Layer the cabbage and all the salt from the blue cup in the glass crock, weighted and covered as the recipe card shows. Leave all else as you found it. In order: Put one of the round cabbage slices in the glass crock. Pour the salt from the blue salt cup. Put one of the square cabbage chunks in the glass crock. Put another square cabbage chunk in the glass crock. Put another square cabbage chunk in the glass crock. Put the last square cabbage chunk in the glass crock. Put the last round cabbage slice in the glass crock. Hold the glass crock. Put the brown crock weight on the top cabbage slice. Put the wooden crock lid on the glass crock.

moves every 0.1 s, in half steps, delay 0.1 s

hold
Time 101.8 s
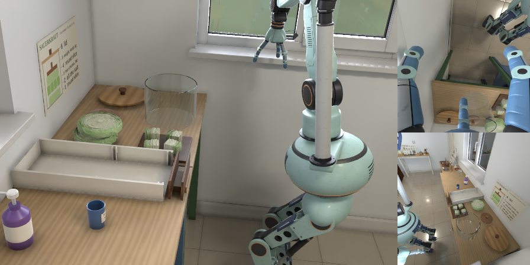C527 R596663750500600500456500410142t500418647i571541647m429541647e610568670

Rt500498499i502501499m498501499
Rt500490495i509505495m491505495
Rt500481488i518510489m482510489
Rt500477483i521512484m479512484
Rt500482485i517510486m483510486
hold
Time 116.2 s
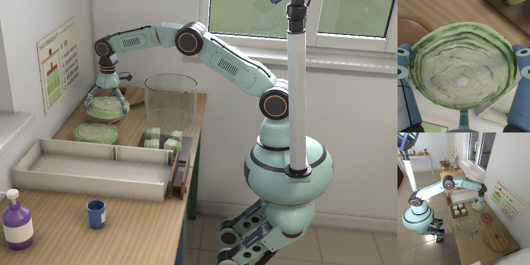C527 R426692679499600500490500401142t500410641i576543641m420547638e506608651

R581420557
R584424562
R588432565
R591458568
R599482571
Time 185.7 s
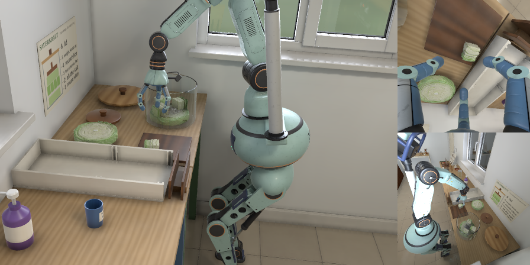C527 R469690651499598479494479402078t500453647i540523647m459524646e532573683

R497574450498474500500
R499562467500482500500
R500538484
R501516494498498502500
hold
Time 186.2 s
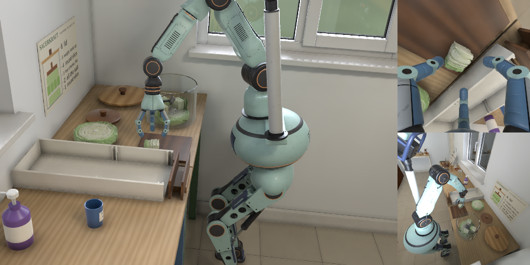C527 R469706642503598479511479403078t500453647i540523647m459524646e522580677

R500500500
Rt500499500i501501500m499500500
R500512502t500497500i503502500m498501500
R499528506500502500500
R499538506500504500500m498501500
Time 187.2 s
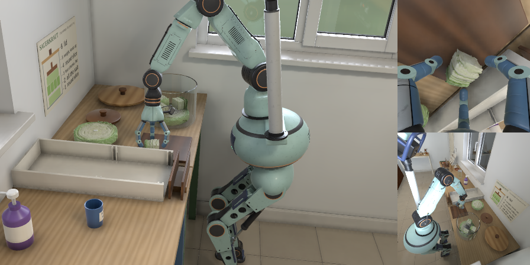C527 R469718643502598478509478403083t500450647i543525647m457525646e514586675

hold
hold
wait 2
Rt500507500i494497500m506497500
Rt500512500i490494500m511494500
Rt500512500i490494500
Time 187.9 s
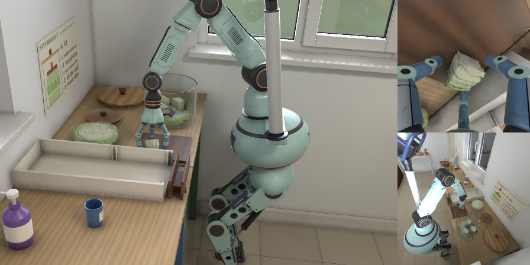C527 R469720643502598478509478403081t500451647i542524647m458524646e513586675

Rt500512500i489494500m510494500
Rt500512500m498501500
Rt500512500i500500499m497502500
Rt500501499i495497498m505498499
Rt500503498i489493496m516491496
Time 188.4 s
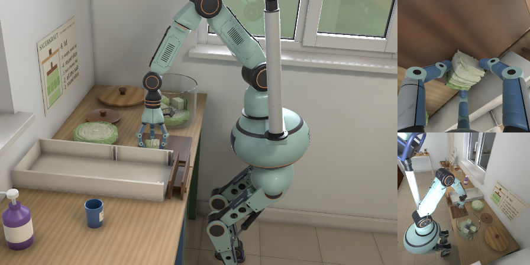C527 R469720643502598478509478403058t500471647i533519647m462521647e513586675

Rt500506496i481490494m523487493
Rt500510496i480492494m522489493
R500494500i480495494m521491494
R500472500
R501448504i480496494m520492494
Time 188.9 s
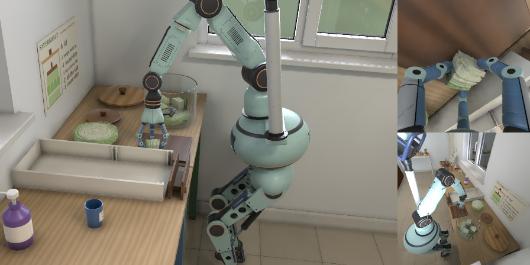C527 R469719643502598478509478403054t500470645i532516646m466518646e515585676

R507426522500494500500
R514414540500488500500
R518406557500482500500
R522406568500478498500
R525406573502478498500
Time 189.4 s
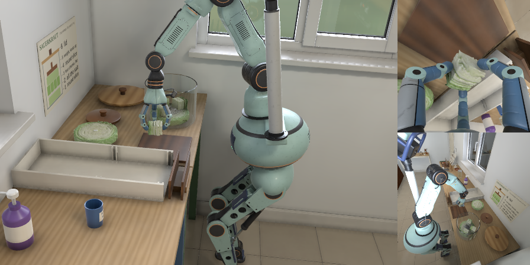C527 R471699650503597478517478404054t500470645i532517646m465518646e528575682

R525410573502478500500i480496494m521493494
R525412573500478498500
R525418579500476498500
R527442588502476498500
R531468599502476498500
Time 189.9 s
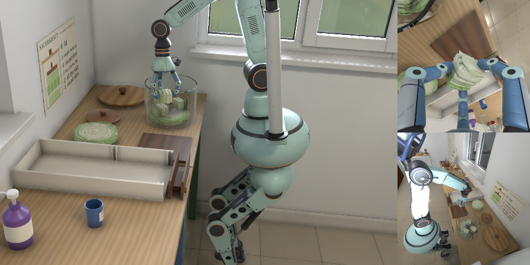C527 R478674671508597479537478410054t500471645i532517646m465518646e548567690

R534498606502478498500t500507498i480496494
R535516610502478498500
R534524606502478498500
R530524595502480500500
R524520575502484500500m522494494
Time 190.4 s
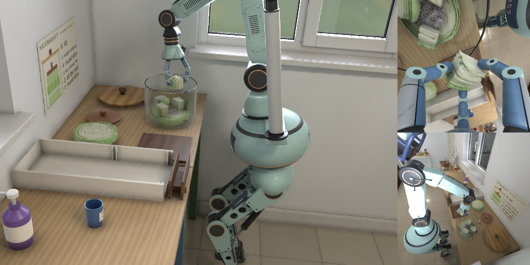C527 R488674702512598482556478420054t500471645i531517646m465518646e551566692

R518514555502488498500
R508506528i480497494
R502502509
Rt500506498
hold
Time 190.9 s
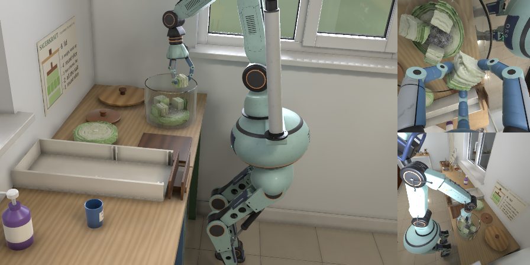C527 R492677712514598483562478424054t500471645i531518646m465519646e550567694

hold
Ri479497494
hold
Rm523494493
hold
Rm523495493
Rt499505498
R500508500
R500532500
R500558502t499505499
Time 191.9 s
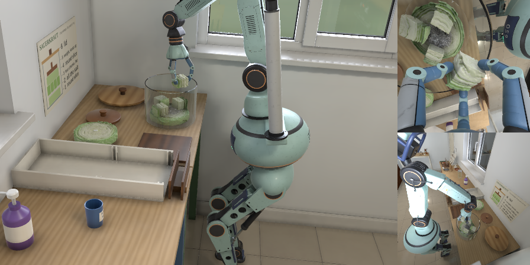C527 R492678711514598483562478424054t500471645i531518646m465519646e548567694

R498580502i480496494
R498590502
R500590502
R500580500m524495493
R500560500
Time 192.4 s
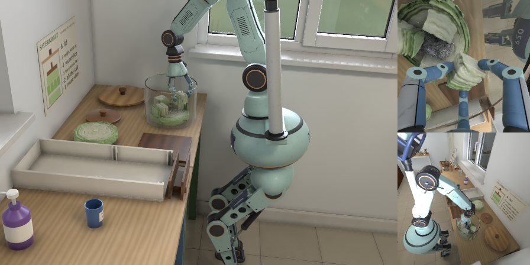C527 R491701712514597483562478424054t500471646i531518646m465519646e532574700

R500542500
R500534500
R500528500t499504498
R500516500
hold
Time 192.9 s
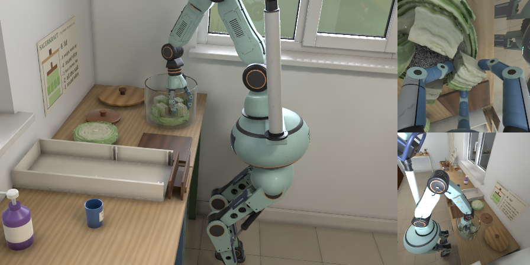C527 R491712712514598483562478424054t500471645i532518646m466520646e526577703

Rt500509497i481489494m520488494
hold
hold
Rt500508497i484492495m517491495
Rt500504499i493497499m507496499
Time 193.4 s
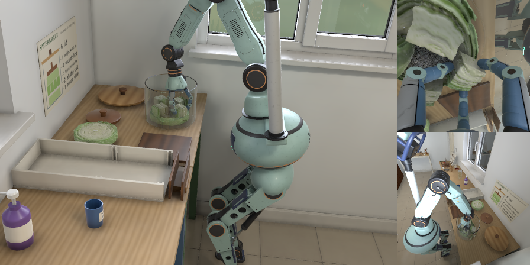C527 R492712712514598483562478424053t500471645i532516646m465519646e526577703

Rt500499500i500501500m500501500
Rt500497500i502502500m498502500
Rt500496500i504503500m496503500
Rt500484501i509506500m491506500
Ri509506500
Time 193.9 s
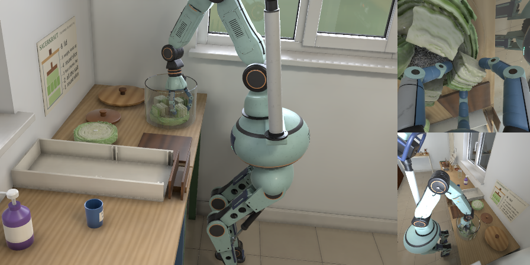C527 R492712712514598483562478424060t500468645i535518647m463521647e526577703

Ri504504500m497502500
Rm502499500
hold
hold
R502482500
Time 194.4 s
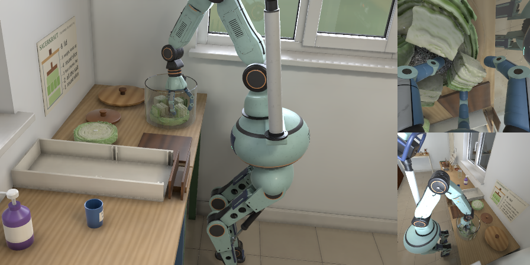C527 R492712712514598483562478424079t500454646i542524647m458524647e526577703

R502460500
R499438504502500502500
R494422507505500505500
R487412511512500509500
R482410518517500514500
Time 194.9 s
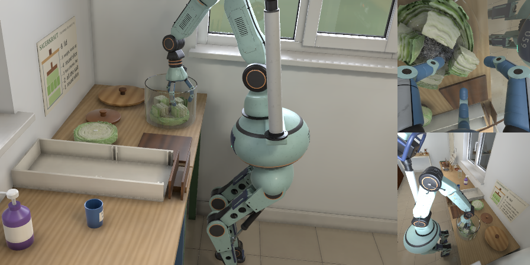C527 R491699713511598485562481424078t500454646i541524647m459524647e536572699

R479420520517500514500
R483436519516500512500
R489462512510500508500
R495488503
hold
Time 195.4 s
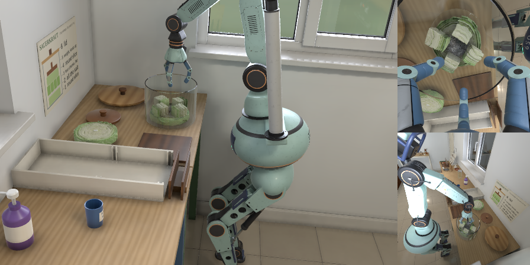C527 R486680718500600499563500423078t500454646i541524647m459524647e552566692

hold
hold
hold
hold
hold
hold
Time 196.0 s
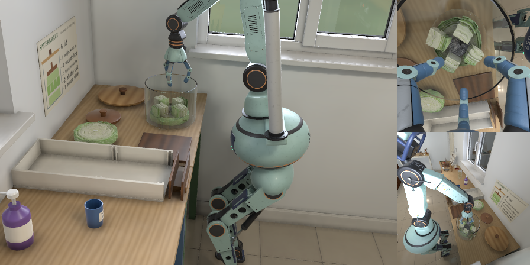C527 R486680718500600499563500423078t500454646i541524647m459524647e552566692

R479500485500502500500t500496501i502501500m497502500
R456500468500504500500t500484501i513507500m487508500
R434500448500506500500t500471500i523513500m477513500
R418500436500510500500t500467498i530518497m471517497
R409500430500510500500t500466491i533519489m467519489
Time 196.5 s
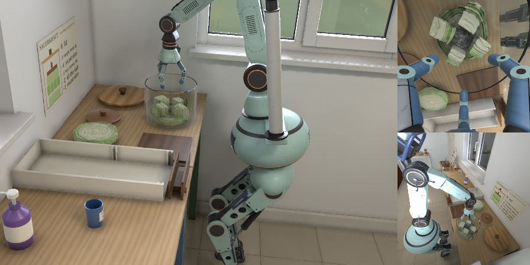C527 R477680711500600500561500421105t500438648i552530647m448530648e547567693

R408500428500510500500t500465481i533520481m466519481
R404500425500512502500t500477484m476514484
R406502426498510502500
R408514428498510502500
R409530430498512502500
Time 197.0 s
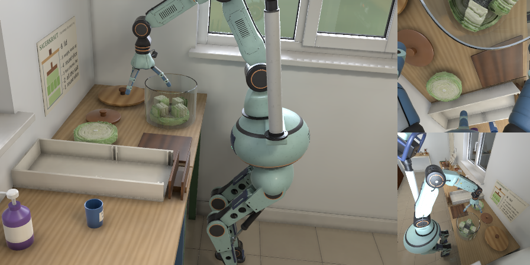C527 R451680691501600501553500415142t500398634i594555630m406554630e528575690

R409544430498512502500t500497496
R412552433500510502500
R414556436499510504500
R416558436499510504500
R423554442500510502500
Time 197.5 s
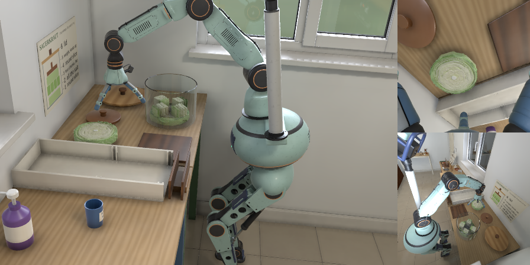C527 R427692672501600500543500410142t500392628i594555630m405555629e505593683

R430550447498510502500
R449544464
R468536478500504502500
R486520491
hold
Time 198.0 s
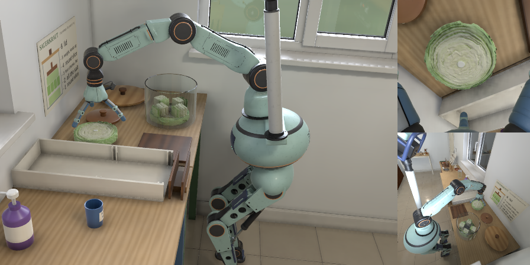C527 R411705660501600500537500407142t500392628i594555630m405555629e491613675

hold
hold
R499518504
R498538508
R499550506
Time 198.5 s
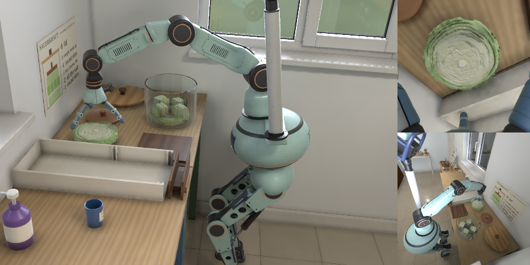C527 R411708660500600500537500407142t500392628i594555630m405555629e490615676

R500550502
R500548502
R500542502
R500522500
hold
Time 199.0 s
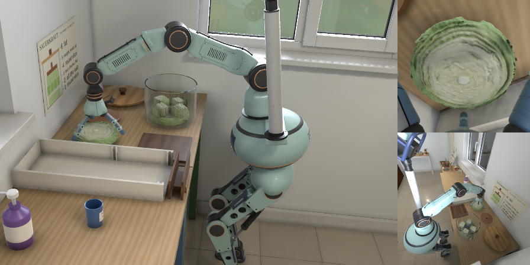C527 R411720661500600500537500407142t500392628i594555630m405555629e488620676

R500500500
hold
Rt500507506i494496504m506496504
Rt500513511i489493508m511493508
Rt500513511i489493508m510494507
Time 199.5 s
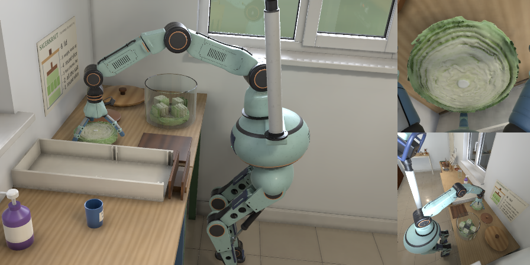C527 R411721661500600500537500407142t500395630i591553632m408553631e488620676

Rt500511508i490494508m510495507
Rt500511507i489494508m498502498
Rt500498499i490494508
Rt500503501i494496503m510494506
Rt500516506i478486508m527484513
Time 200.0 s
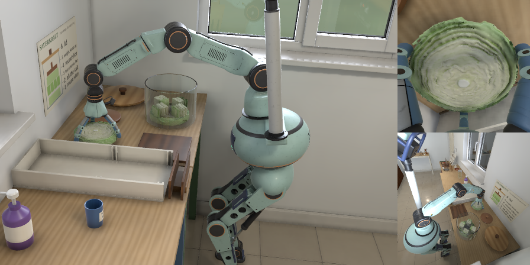C527 R411721661500600500537500407142t500405639i580547641m413551634e488620676

Rt500530510i463478509m542476515
Rt500533510i458476509m544474514
hold
hold
R500500500t500530508i459478508m541475512
R503482503
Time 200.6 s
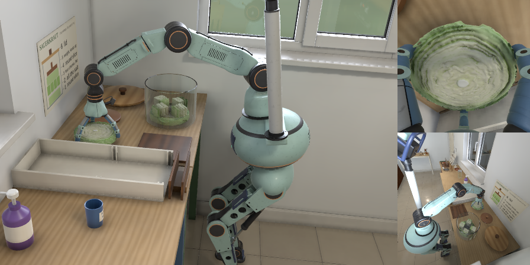C527 R411721661500600500537500407142t500411641i577544642m418548637e488620676

R510458508
R528432523
R547414539
R560410550
R565410556
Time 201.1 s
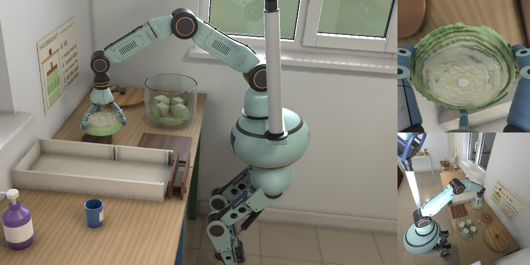C527 R420704669500600500537500407142t500412642i576544642m418548637e498602681

R565412556
R567410558
R571412559i460476508m540474512
R572416561
R574430564
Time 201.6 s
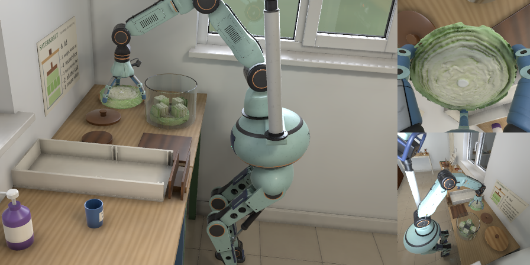C527 R438682685500600500537500407142t500411642i576544642m418548638e518582688

R581444569
R586468573
R592486576
R593494578
R591496578
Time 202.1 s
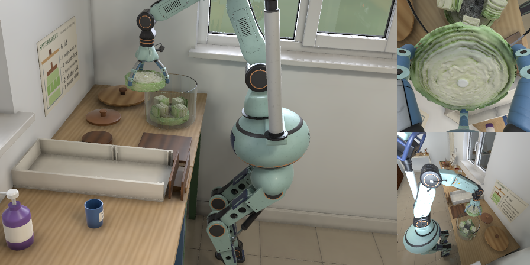C527 R462675705499600499537500407142t500411642i576544642m418548638e539570693

R588496575
R581496569
R563494555
R547494539
R524496520
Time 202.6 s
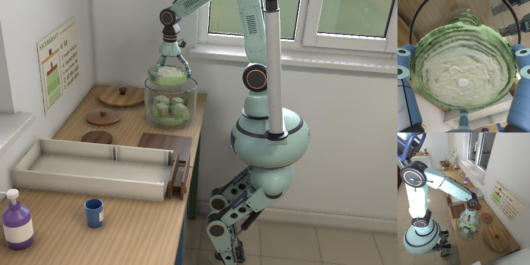C527 R481675720499600499537500407142t500411641i577543642m418548638e550567693

R507496506t501531508m539474512
hold
hold
hold
hold
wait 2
